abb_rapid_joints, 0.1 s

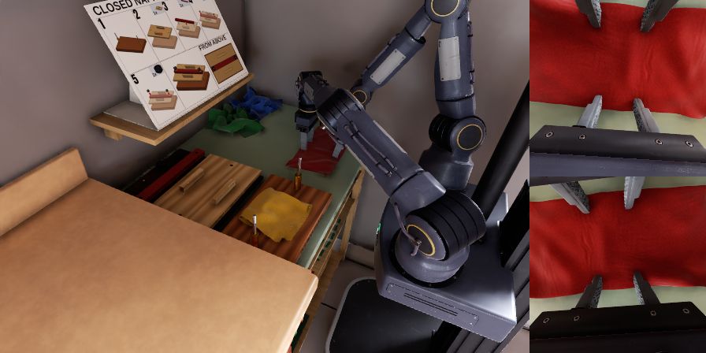R joints -31 25 -39 128 -11 21 4, 382 -232 15, 18 0 -98, 0 -100 0, 50. L joints -35 84 28 37 -41 82 -123, 497 -226 14, -4 0 -100, 0 100 0, 50. Torso joints 438. Base. Camera 161 797 680, 35 -71 -61, -89 -45 1
T_ROB_R: MoveAbsJ [-30.7,24.5,-38.7,127.8,-10.9,21.0,4.2], vmax, fine, tool0;
T_ROB_R: g_MoveTo 49.9;
T_ROB_L: MoveAbsJ [-35.0,83.9,27.9,36.5,-41.4,81.6,-123.4], vmax, fine, tool0;
T_ROB_L: g_MoveTo 50.0;
Set_torso [437.9];
Set_base [0.0,0.0,0.0];

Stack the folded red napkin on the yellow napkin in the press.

T_ROB_R: MoveAbsJ [-30.1,24.8,-38.4,127.8,-10.7,20.6,3.9], vmax, fine, tool0;
T_ROB_R: g_MoveTo 43.9;
T_ROB_L: MoveAbsJ [-35.0,84.5,27.9,35.9,-41.3,81.7,-123.6], vmax, fine, tool0;
T_ROB_L: g_MoveTo 44.0;
